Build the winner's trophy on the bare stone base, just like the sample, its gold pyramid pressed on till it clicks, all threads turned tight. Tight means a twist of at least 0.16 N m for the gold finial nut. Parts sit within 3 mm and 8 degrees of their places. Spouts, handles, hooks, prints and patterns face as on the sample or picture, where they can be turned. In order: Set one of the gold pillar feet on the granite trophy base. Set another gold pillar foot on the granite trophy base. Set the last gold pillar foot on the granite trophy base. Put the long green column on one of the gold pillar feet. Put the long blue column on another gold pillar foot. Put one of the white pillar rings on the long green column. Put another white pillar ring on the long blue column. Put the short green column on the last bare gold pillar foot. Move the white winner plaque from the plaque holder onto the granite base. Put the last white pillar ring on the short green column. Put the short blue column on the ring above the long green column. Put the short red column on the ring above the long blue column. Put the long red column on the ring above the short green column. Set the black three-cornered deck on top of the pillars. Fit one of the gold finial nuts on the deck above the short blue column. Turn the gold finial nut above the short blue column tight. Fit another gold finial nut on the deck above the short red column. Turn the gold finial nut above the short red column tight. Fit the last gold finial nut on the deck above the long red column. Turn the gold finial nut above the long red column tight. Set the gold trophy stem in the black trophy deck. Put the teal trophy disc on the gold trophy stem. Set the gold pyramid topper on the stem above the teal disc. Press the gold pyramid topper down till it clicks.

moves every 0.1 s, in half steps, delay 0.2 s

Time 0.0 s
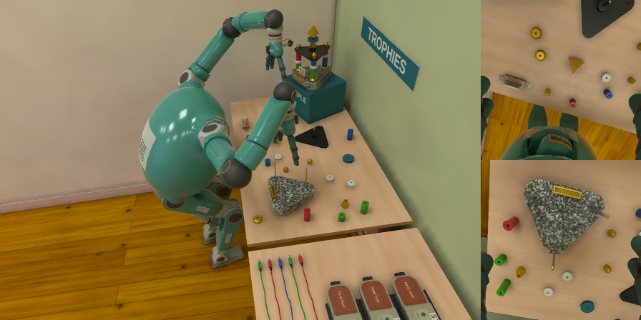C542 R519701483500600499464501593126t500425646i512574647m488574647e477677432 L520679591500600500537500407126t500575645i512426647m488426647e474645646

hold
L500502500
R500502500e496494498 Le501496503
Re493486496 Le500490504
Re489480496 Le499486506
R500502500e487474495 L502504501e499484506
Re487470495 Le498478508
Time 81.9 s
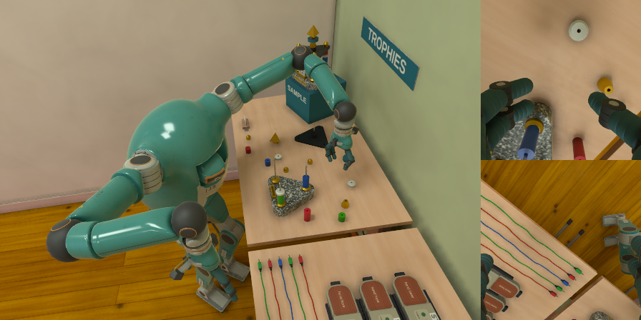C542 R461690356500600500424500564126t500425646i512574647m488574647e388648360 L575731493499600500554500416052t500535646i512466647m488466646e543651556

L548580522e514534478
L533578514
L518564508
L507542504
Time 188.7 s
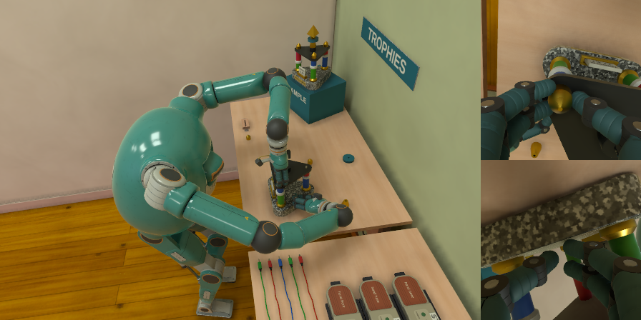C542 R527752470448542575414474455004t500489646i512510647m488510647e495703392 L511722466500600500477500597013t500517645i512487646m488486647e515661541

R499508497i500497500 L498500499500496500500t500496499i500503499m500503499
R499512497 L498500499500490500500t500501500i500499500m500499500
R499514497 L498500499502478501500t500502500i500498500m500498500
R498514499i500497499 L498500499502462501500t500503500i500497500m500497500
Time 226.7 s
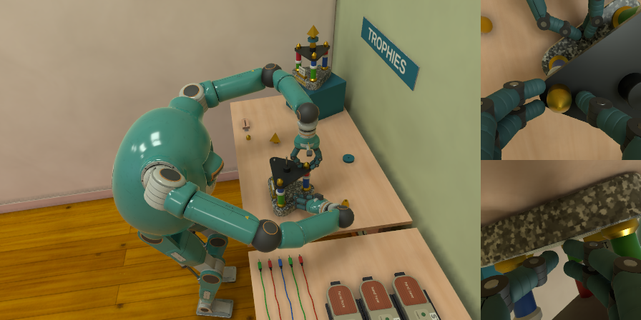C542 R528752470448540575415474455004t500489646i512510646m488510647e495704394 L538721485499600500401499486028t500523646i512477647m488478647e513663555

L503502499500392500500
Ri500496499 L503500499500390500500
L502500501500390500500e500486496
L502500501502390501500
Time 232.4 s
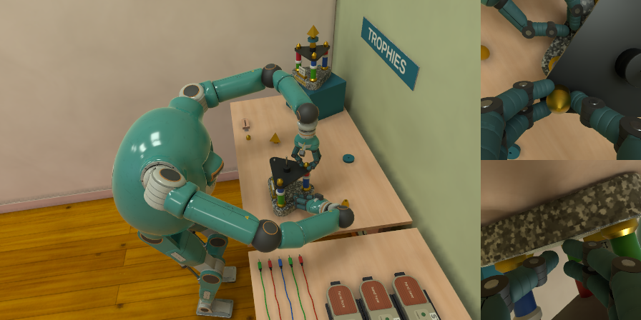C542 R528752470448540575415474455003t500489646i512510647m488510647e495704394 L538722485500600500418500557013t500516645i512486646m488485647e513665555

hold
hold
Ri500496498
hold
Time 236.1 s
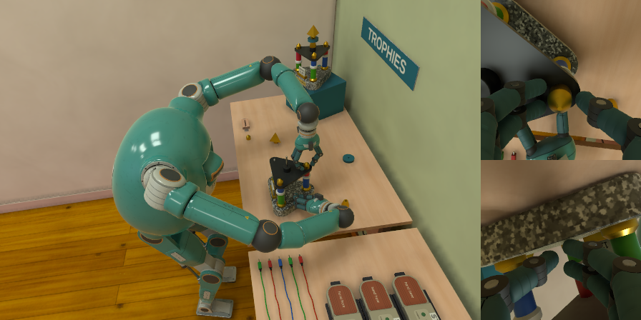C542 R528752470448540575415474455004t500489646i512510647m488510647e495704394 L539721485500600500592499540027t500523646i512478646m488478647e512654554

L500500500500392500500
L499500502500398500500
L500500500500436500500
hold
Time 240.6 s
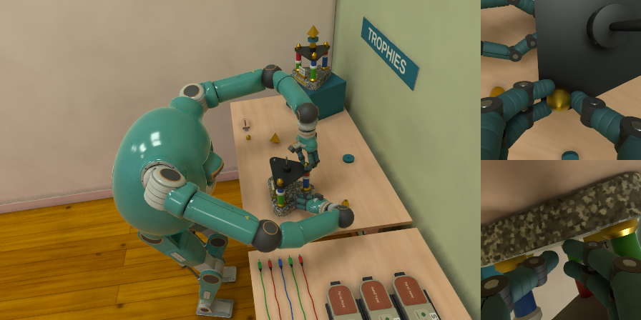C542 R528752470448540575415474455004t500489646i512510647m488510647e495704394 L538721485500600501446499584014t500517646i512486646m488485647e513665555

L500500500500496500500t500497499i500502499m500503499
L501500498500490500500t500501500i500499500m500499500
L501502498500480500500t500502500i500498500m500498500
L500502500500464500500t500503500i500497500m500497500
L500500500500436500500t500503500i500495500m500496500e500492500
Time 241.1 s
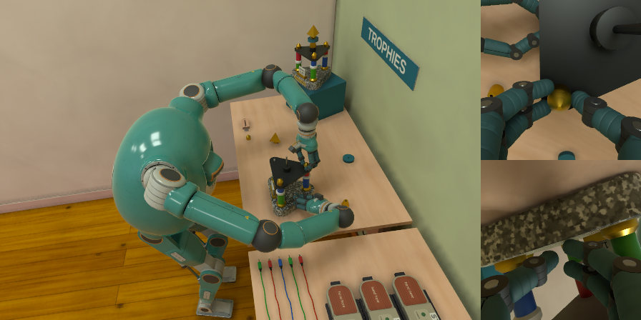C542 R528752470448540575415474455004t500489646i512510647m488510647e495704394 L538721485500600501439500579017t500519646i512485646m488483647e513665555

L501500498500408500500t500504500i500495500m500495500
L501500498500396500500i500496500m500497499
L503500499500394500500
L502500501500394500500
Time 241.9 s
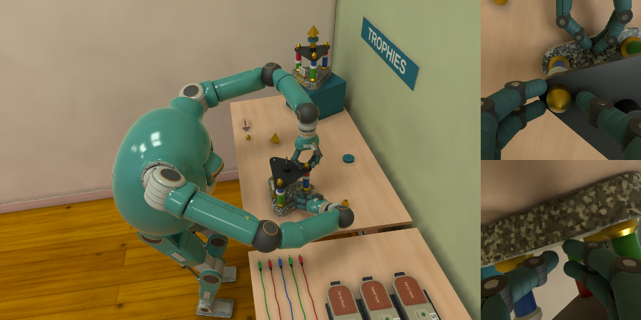C542 R528752470448540575414474455004t500489646i512510647m488510647e495704394 L538721484500600500413500451028t500523646i512479646m488478646e513662555

L502500501500394500500
L502500501500394500500
L503500499500394500500e499486497
L503500499500394500500
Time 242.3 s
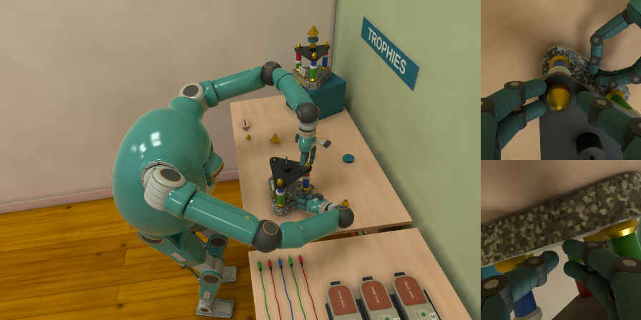C542 R528752470448540575415474455004t500489646i512510647m488510647e495704394 L538721485500600500475500403028t500523646i512478646m488478646e513661555

L502500501502394501500
L502498501502392501500
L502500501500392500500
L502502501501394498500
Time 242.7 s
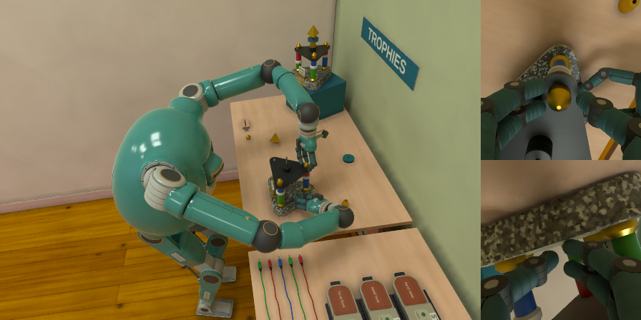C542 R528752470448540575415474455004t500489646i512510647m488510647e495704394 L539721485500600500553500415028t500523646i512478646m488478646e513658554

L501500503501402498500e497484496
L502500501500440500500
L502500501500478500500
hold
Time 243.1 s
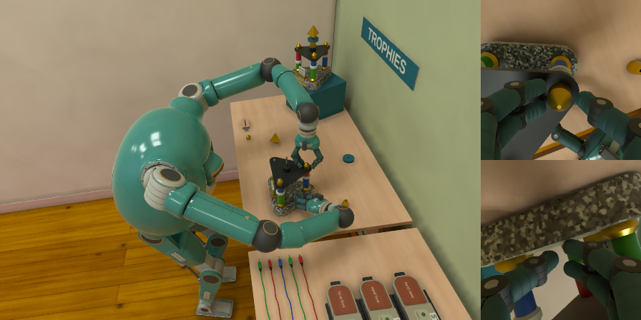C542 R528752470448540575414474455004t500489646i512510647m488510647e495704394 L539721485501600500594499466028t500523646i512478646m488478646e512656554

hold
L500500500500502500500t500495499i500504500m500503500
L500500500499504502500t500494499m500504500
L500500500499508502500i500504500
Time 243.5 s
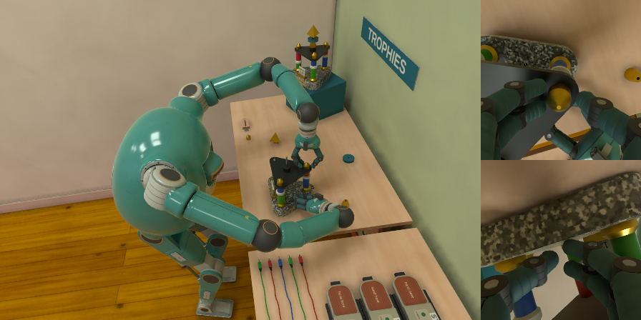C542 R528752470448540575415474455004t500489646i512510647m488510647e495704394 L539721485500600500594500467026t500522646i512479646m488479646e512656554

L502500501500510500500t500495500i500505500m500504500
L503500499500518500500t500501500m500504500
L501500498500534500500i500505500m500504500
L500502500500564500500t500497499i500502499m500501500
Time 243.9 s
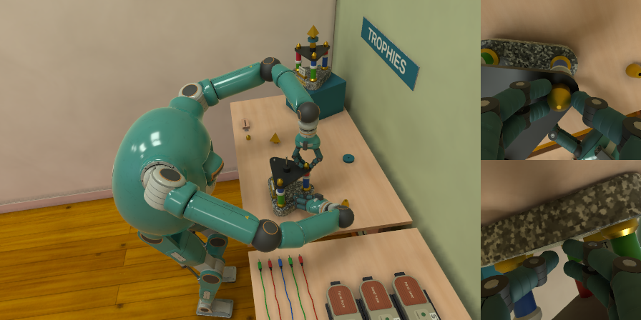C542 R528752470448540575415474455004t500489646i512510647m488510647e495704394 L539721485500600500591500459017t500518646i512484647m488483646e512657554

L500502500500590500500t500491497i500506497m500504498
L501502498500602500500t500485495i500510496m500508497
L501502498500606500500t500485494i500511496m500510496
L500500500499608502500
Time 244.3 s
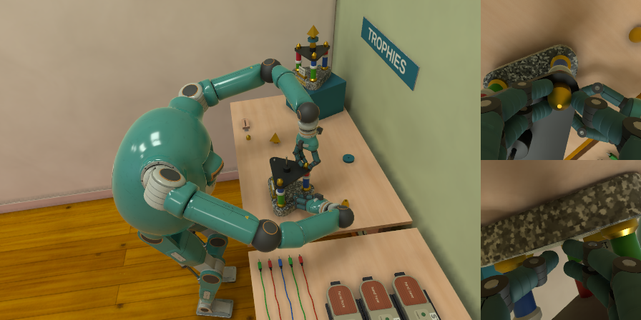C542 R528752470448540575415474455004t500489646i512510647m488510647e495704394 L539721484500600500551500414014t500516645i512485646m488485646e513659554

L500500500499606502500i500512496
L500502500500606500500e500502500
L500500500498606499500
L500500500500606500500
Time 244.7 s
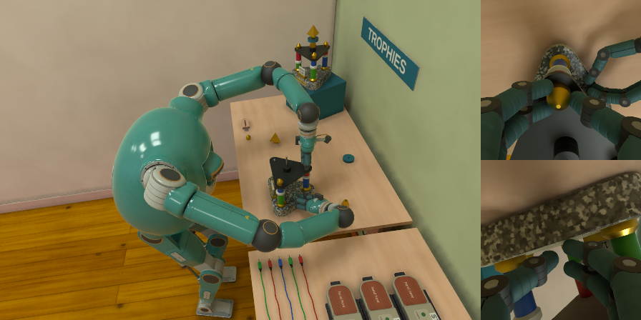C542 R528752470448540575415474455004t500489646i512510647m488510647e495704394 L538721484500600500472500404014t500516645i512485646m488485646e513660554

L500502500500608500500
Ri500496499 L500502500499608502500
L502500501499608502500
L500502500500606500500
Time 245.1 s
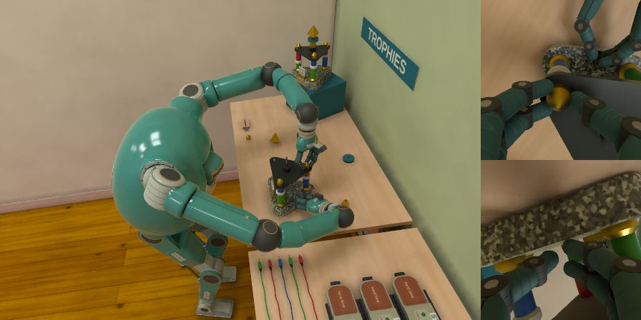C542 R528752470448540575415474455004t500489646i512510647m488510647e495704394 L538721485500600500411500454014t500516645i512485646m488485646e513662555

L500502500500606500500
L500502500499606502500
L501502498499608502500e500500500
L501502498499608502500
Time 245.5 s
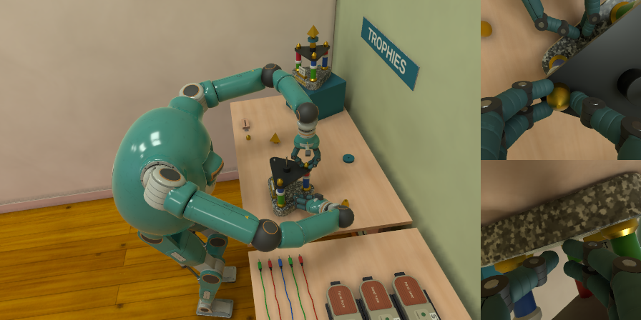C542 R528752470448540575415474455004t500489646i512510647m488510647e495704394 L538721485500600500405500532013t500516645i512485646m488485645e513664555

L500502500500600500500
L500502500500562500500
R500500500500500500500i500496498 L501500498500472500500
hold
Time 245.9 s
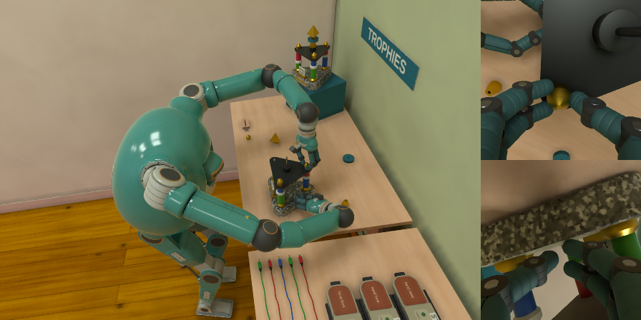C542 R528752470448540575415474455004t500489646i512510647m488510647e495704394 L538721485500600501445500584013t500516645i512485646m488486645e513664555

hold
Ri500499500
hold
R501504498i500501501 Lt500491497i500506498m500505499
R500508500 L500502500499494502500t500498500i500501500m500501500
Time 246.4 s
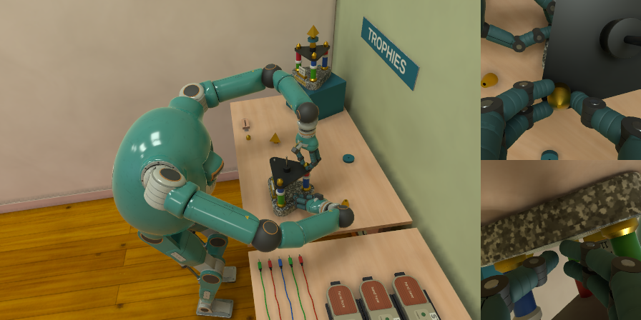C542 R528752470448540575415474455002t500489646i512507645m488510647e495704394 L538721485500600501430500571013t500516645i512486646m488486645e513664555

R500512500i500502501 L500502500499486502500t500501500i500499500m500499500
L500502500500476500500t500502500i500497500m500498500
Ri500502501 L501502498500456500500t500503500i500496500m500497500
L501502498500424500500t500503500i500496500m500497500
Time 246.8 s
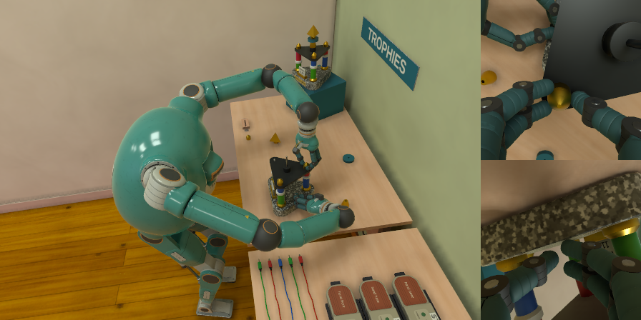C542 R528752470448540576415474455003t500489646i512509646m488510647e495704395 L538721485500600500423500564017t500518645i512485646m488483646e513664555

Ri500502501 L501502498500400500500i500497500
Ri500502501 L501500498501390498500i500497500e499488497
Ri500502501 L501498498501388498500t500501500i500497500m500498500
Ri500502501 L503498499500392500500t500501500
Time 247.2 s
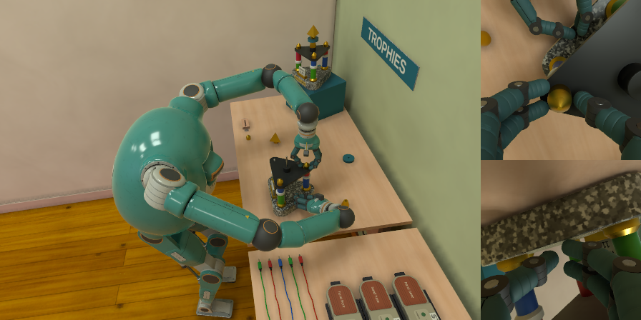C542 R529752470448540576415474455003t500489646i512509646m488510647e495704395 L538721485500600500400500500023t500521645i512481646m488481646e513663555

L503502499500392500500t500501500
Ri500503502 L503500499500390500500t500501500
L503500499500390500500e499486497
L502500501501390498500
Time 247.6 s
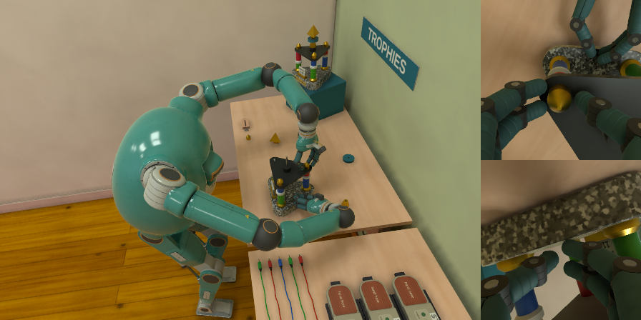C542 R529752470448540576415474455003t500489646i512509646m488510647e495704395 L538721484500600500432500427026t500522646i512479646m488479646e513662555

Ri500503502 L502500501501406498500
L502500501500450500500
Ri500504502
L500500500
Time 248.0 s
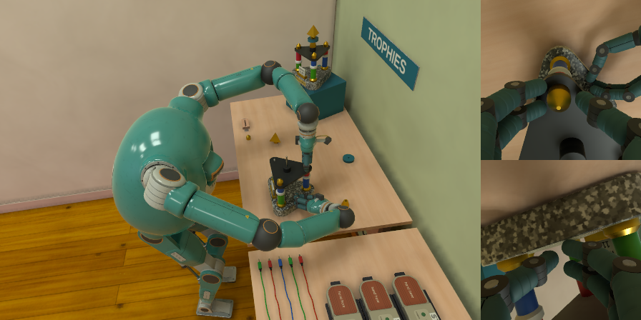C542 R529752470448540576414474455003t500489646i512509646m488510647e495704395 L539721484500600500489500401026t500523646i512479646m488479646e513660554

L501500498500500500500
hold
Lt500495500i500505500m500504500
L500500500500504500500
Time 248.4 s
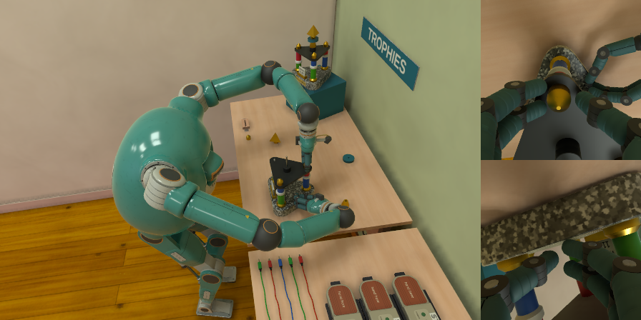C542 R529752470448540576414474455003t500489646i512509646m488510647e495704395 L539721484500600500489500401026t500523646i512479646m488479646e513660554

Lt500495500
Ri500505503 L500500500500504500500t500495500i500505500m500504500
L502500501500506500500t500497500i500505500m500499500
L502500501500508500500t500500499i500505500m500499500
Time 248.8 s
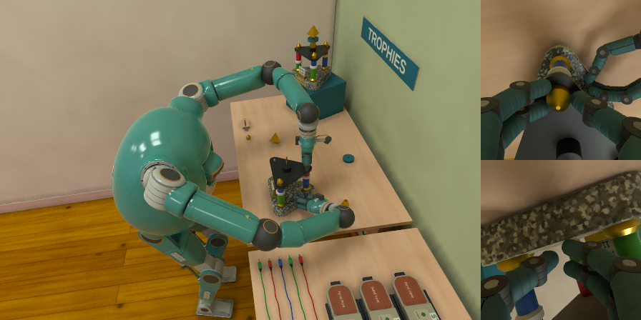C542 R529752470448540576414474455003t500489646i512509646m488510647e495704395 L539721484500600500487500401017t500517646i512484647m488482646e513660554

Ri500505502 L500502500500516500500t500489495i500507497m500507497
L500502500500534500500t500477489i500515493m500517494
Ri500506502 L500500500500548500500t500475488i500517492m500518493
L499500502500554500500t500475488i500517492m500518493
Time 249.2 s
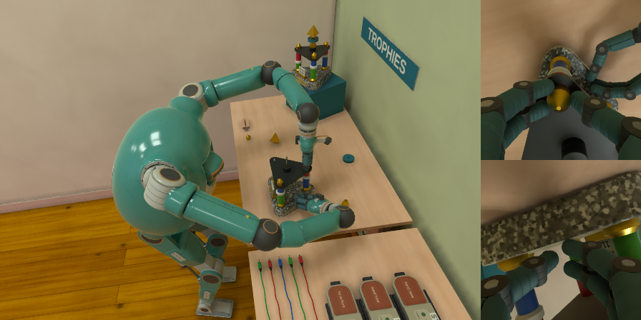C542 R529752470448540576414474455003t500489646i512509647m488510647e495704395 L539721484500600500472500404013t500516645i512486646m488484646e513660554

L499500502500556500500t500473486i500520491m500519492
L501500503500556500500t500471483i500522489m500522491
L502500501500550500500t500470482i500523488m500523490
L502500501500536500500
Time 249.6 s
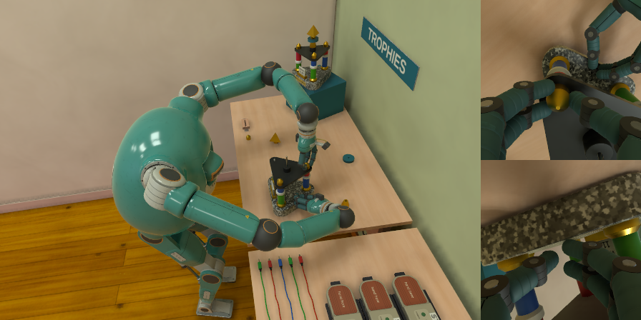C542 R529752470448540576414474455003t500489646i512509646m488510647e495704395 L538721484500600500436500423012t500515645i512486646m488485645e513662555

L502500501500524500500
L502500501500520500500
Ri500507503 L502500501500520500500
R500500500500500500500 L500500500500500500500
